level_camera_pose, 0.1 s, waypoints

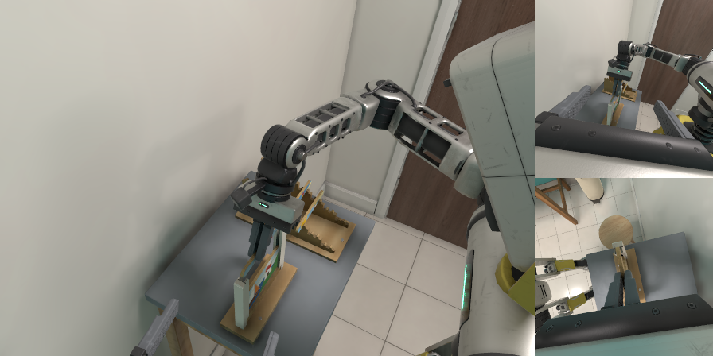R 2 641 462, -19 92 -34, -88 0 48, 5. L -39 461 224, 26 23 94, 96 8 -28, 110. Base. Camera 1685, 2 70 71, 100 -3 0
R500660366481592466412500548005 L490615306526523594596508472110 B500500500

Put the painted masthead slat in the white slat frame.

R500665365481592465412500548000
